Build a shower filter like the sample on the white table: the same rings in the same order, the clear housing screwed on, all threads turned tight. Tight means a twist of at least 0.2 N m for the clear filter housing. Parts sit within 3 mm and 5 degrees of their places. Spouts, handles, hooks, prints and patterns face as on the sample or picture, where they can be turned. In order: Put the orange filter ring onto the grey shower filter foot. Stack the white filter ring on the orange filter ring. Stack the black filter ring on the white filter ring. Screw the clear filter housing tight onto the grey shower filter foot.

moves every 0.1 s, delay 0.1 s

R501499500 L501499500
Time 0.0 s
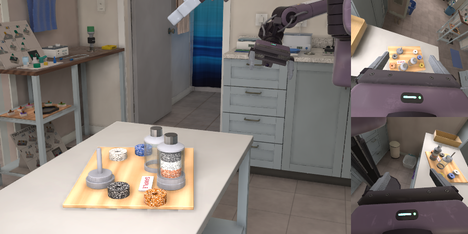C516 R572560576484543411403477507110e661504643 L501510476431562537528475593110e590502399

B500502501
R501500500 B499509503
B499518507
B498527510
B497535514
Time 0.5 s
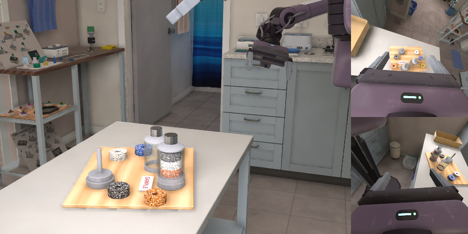C516 R568560570485543411403477505110e655504637 L498510468430562536526476593110e589502392

L499501495 B497542516
B496547519
B495553521
B495557522
B495560523
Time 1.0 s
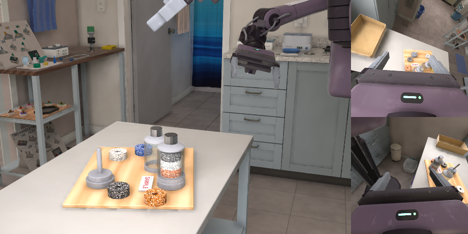C516 R551560540492543410403477498110e634504614 L490510433428562531519476595110e586502365

B495561524
B495562524
B495561524
B495558523
B495555522
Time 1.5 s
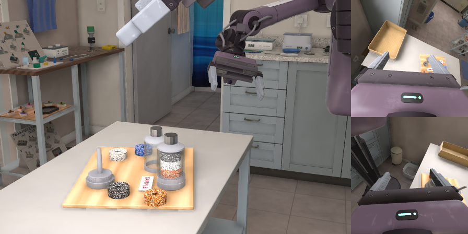C516 R534560501500543410403477489110e609504584 L482510389426562524510475596110e585502331

B495551520
B496545517
B497538515
B498531512
B499523509
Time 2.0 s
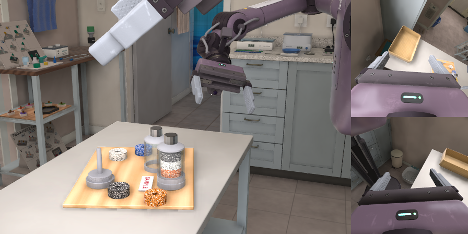C516 R525560473506543410404477482110e595504561 L480510358424562519504475597110e586501307

B499515506
B499507503
hold
hold
hold
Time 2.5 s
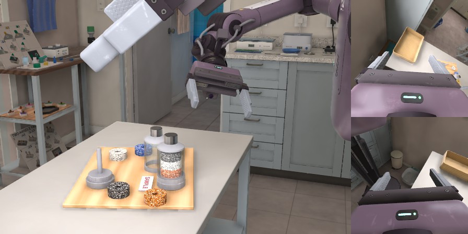C516 R523560469507543410405477482110e592504557 L480510354424562518503475597110e586501303

hold
hold
hold
hold
hold
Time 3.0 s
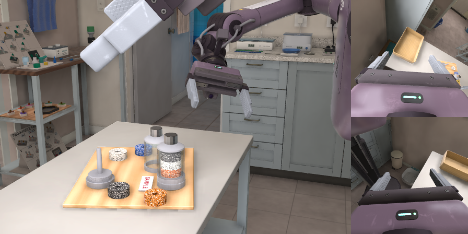C516 R523560469507543410405477481110e592504557 L480510354424562518503475597110e586502303

R496502500500505498500
R490504498501510496496
R486504497501513495500
R485505498501516494493
R485506498501517493500
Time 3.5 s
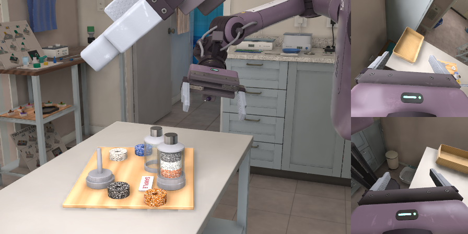C516 R517562468493544411401485500103e594506557 L480510354424562518503475597110e586502303

R486505499502517494500
R486504499502517494500
R487505499501518494495
R488505499501518493500
R488504500502517493500
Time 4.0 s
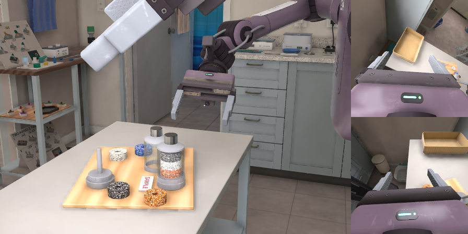C516 R509565467471549418405497532098e597508557 L480510354424562518503475597110e586502303

R488505500502517494500
R489505500501517494495
R490504500501517493500
R490505500502517493500e492496500
R490505500502517494500e489494499
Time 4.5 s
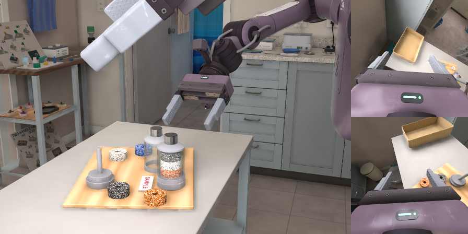C516 R503568467453556432421507561093e595508557 L480510354424562518503475597110e586502303

R489505501502517494495e487496499
R490505501501517493500
R491505501501517493500
R492505502502517494500
R492506502502517494495
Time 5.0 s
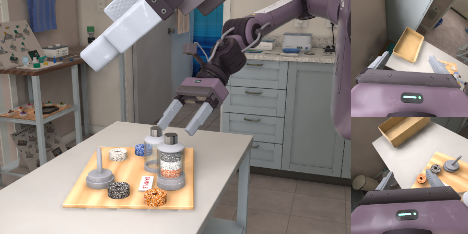C516 R497571468442565451446514583088e586506556 L480510354424562518503475597110e586501303

R492506501501517493500
R492506501501517493500
R493506502502517494500
R493507502502517494496e466489486
R494507502502517493500
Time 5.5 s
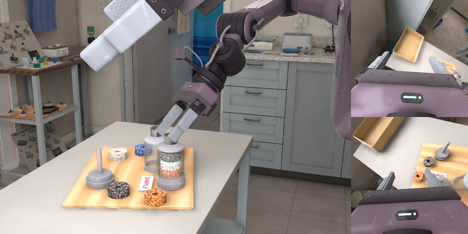C516 R492575469438574473477516596079e571502551 L480510354424562518503475597110e586502303

R494507502501517493497
R494508502501518493500
R495509502502518493500
R496509502502517493500
R496509501501517493496
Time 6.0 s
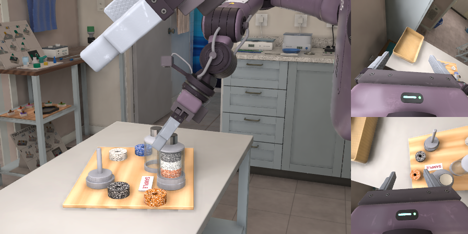C516 R488580470443582495512514598076e552499540 L480510354424562518503475597110e586502303

R497510502501518493500
R498510502501517494500
R498511502501517494500e477495472
R499512502502517493496e478487468
R499513502502517493500e480485466
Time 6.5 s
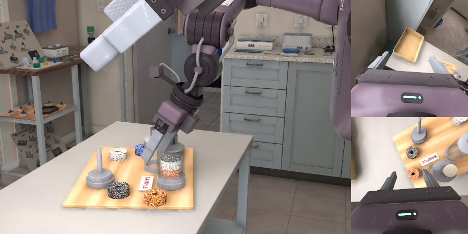C516 R486586470456589514544508589068e539496525 L480510354424562518503475597110e587502303

R500514502501517493500e483487466
R501517502501517494500e485493469
R502520502501515495500e487505476
R502523502501508497500
R502524501
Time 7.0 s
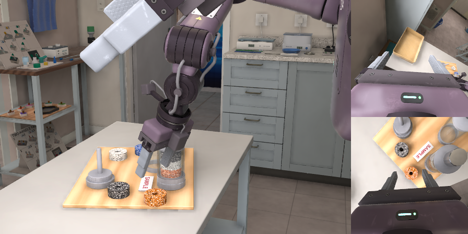C516 R486597471471592526567500574068e532495511 L480510353424562518503475597110e586502303

R501515501500500500500
R501505501
hold
R502499500
hold
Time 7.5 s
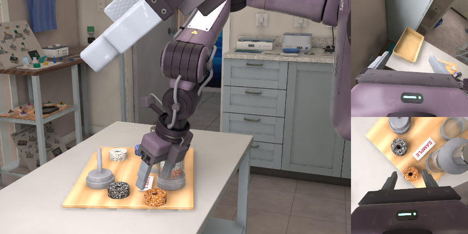C516 R486601471471592526567500574068e531498510 L480510354424562518503475597110e587502303

hold
hold
R502498501
hold
R501499501
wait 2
R502506501
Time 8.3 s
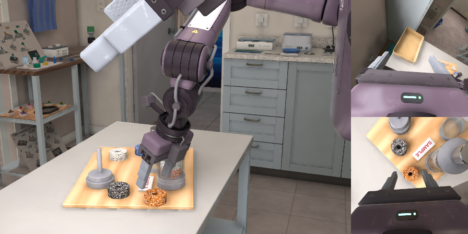C516 R486601471471592526567500574068e531498510 L480510354424562518503475597110e587502303

R502514502
R502518501
R501518501
R501516501500500499500
R502511500
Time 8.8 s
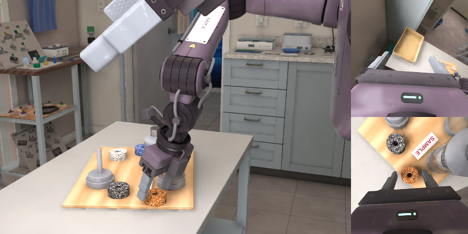C516 R486610472472592526567500574068e530504509 L480510354424562518503475597110e587502303

R502505500
hold
hold
R501500500500500501494
hold
hold
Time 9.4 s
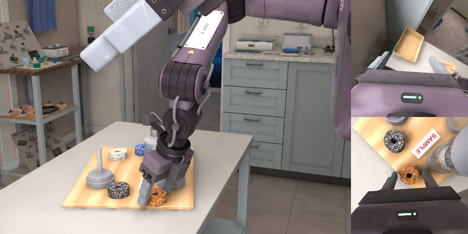C516 R486612471471592526567500574068e529505509 L480510354424562518503475597110e587502303

R501499501
hold
R501499501500501500494
hold
R501499500500500500494
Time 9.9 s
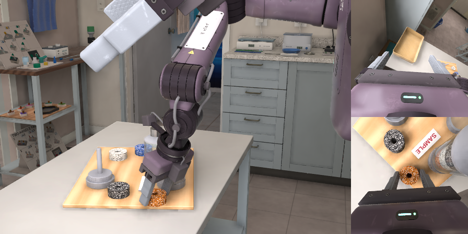C516 R486611471471592527568500574056e529505509 L480510354424562518503475597110e587502303

hold
R501499501499500500494
hold
R501500501500500500494
R501498500
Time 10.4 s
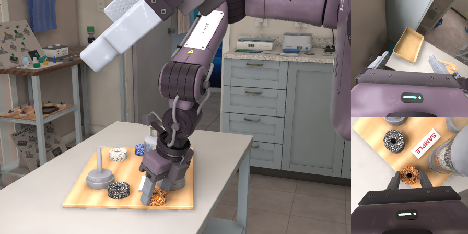C516 R486611471472592526568500574049e529505509 L480510354424562518503475597110e587502303

R500488501500499500500
R496475504500498500500e504483505
R486467511500494500500e508477511
R475464519500490500500e511476515
R467466524500487500500e513479517
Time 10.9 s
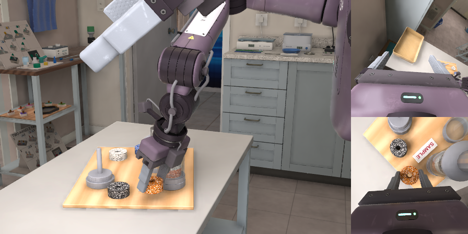C516 R482600474470592524562500578049e533496514 L480510353424562518503475597110e587502303

R463470526500485500500e513483516
R461473527499485500500e511487513
R461474528499485501500
R463478528500486501500
R465485525500489501500
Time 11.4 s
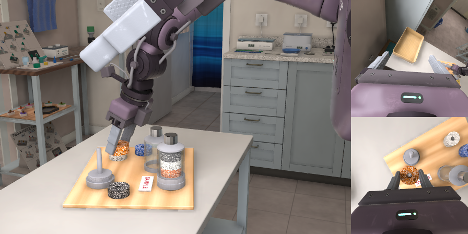C516 R460585489465592514539500592049e539489521 L480510354424562518503475597110e587502303

R477499517500493501500
R491511508501496500500
R498509502
R501503501
hold
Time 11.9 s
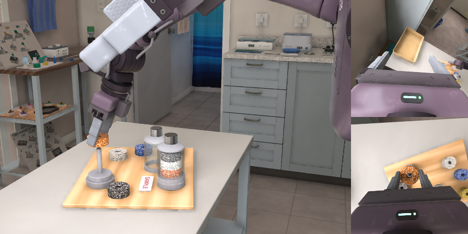C516 R451586495463592512530500596049e537491520 L480510354424562518503475597110e587502303

hold
hold
hold
R501506499
R502513499
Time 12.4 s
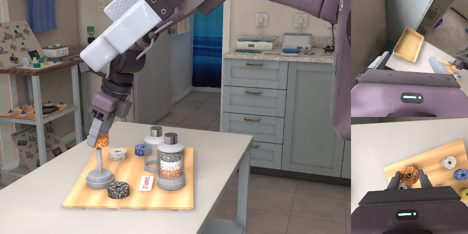C516 R452587495463592512530500595049e537492520 L480510354424562518503475597110e587502303

R502519500
R502523500
R501526500e495523500
R501527500e496523500
R502522501
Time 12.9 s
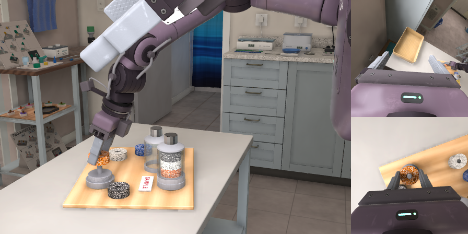C516 R452600495464592512530500595049e535501519 L480510354424562518503475597110e587502303

R501514501500500501519
R501507500
hold
hold
hold
